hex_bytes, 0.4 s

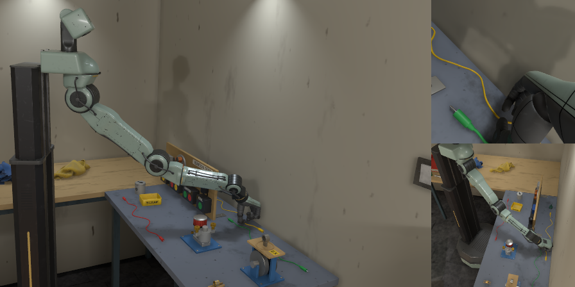R 202 823 1795, 3 100 2, 72 -3 69, 5, tips 22 38 129, 24 72 130, 8 52 89, -13 49 79. Base. Camera 830, 2 24 97, 100 -7 0

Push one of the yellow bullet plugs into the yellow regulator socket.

8127DD82E85B8047F5EEE8008008007FB82A809800800800800800800800800800
